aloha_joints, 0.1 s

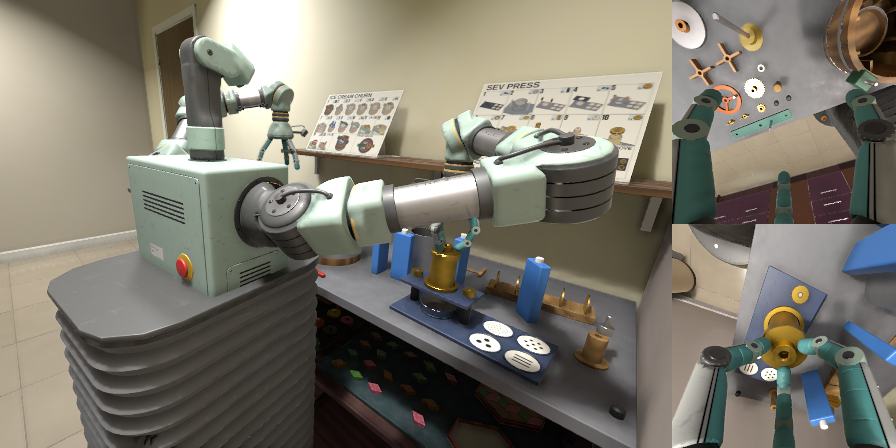R joints 132 69 -112 118 -111 122 -158, 376 -364 984, 0 0 -100, 96 -28 0, 36, tips 0 -26 147, 22 14 146, -22 13 146. L joints 133 42 -114 80 -105 127 -100, 501 308 1094, 0 0 -100, 0 -100 0, 142, tips 0 82 147, 71 -41 147, -71 -41 147. Torso joints 249. Base. Camera -304 -548 1213, 77 57 -28, 60 -80 4
[2.323, 0.730, -1.996, 1.402, -1.839, 2.209, -1.749, 1.00, 0.000, 0.082, 0.147, 0.071, -0.041, 0.147, -0.071, -0.041, 0.147, 2.297, 1.199, -1.956, 2.054, -1.944, 2.125, -2.760, 0.25, 0.000, -0.026, 0.147, 0.022, 0.014, 0.146, -0.022, 0.013, 0.146, 0.249, 0.000, 0.000, 0.000]

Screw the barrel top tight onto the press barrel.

[2.324, 0.730, -1.996, 1.402, -1.839, 2.209, -1.749, 1.00, 0.000, 0.082, 0.147, 0.071, -0.041, 0.147, -0.071, -0.041, 0.147, 2.295, 1.198, -1.955, 2.053, -1.944, 2.124, -2.757, 0.20, 0.000, -0.021, 0.147, 0.019, 0.011, 0.146, -0.019, 0.011, 0.146, 0.249, 0.000, 0.000, 0.000]
